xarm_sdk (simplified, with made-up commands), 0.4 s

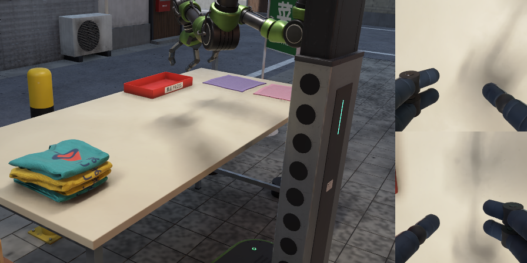R 537 -215 221, 15 4 -99, -95 -27 -15, 45, tips 0 -31 146, 12 31 146, -12 30 147. L 501 -21 221, 36 9 -93, -81 -46 -36, 44, tips 0 31 146, 12 -31 147, -12 -30 147. Base. Camera -657 1325 603, 58 -74 -35, -78 -63 4
right.set_servo_cartesian([536.6, -215.2, 221.2, -171.2, -0.1, -74.0])
right.set_gripper_position(300)
right.move_thumb(0.0, -31.2, 145.7)
right.move_index(11.5, 30.7, 146.4)
right.move_middle(-11.5, 30.2, 146.7)
left.set_servo_cartesian([501.2, -20.9, 220.6, -159.1, -5.2, -62.5])
left.set_gripper_position(299)
left.move_thumb(0.0, 31.0, 145.6)
left.move_index(11.5, -30.6, 146.7)
left.move_middle(-11.5, -30.3, 146.5)
base.move(0.0, 0.0, 0.0)

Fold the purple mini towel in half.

right.set_servo_cartesian([536.7, -215.6, 221.0, -171.3, 0.0, -74.0])
right.set_gripper_position(301)
right.move_thumb(0.0, -31.2, 145.6)
right.move_index(11.5, 30.8, 146.3)
right.move_middle(-11.5, 30.3, 146.6)
left.set_servo_cartesian([501.3, -21.3, 220.5, -159.1, -5.2, -62.5])
left.set_gripper_position(301)
left.move_thumb(0.0, 31.3, 145.6)
left.move_index(11.5, -30.7, 146.6)
left.move_middle(-11.5, -30.4, 146.4)
base.move(47.1, -120.5, -2.0)
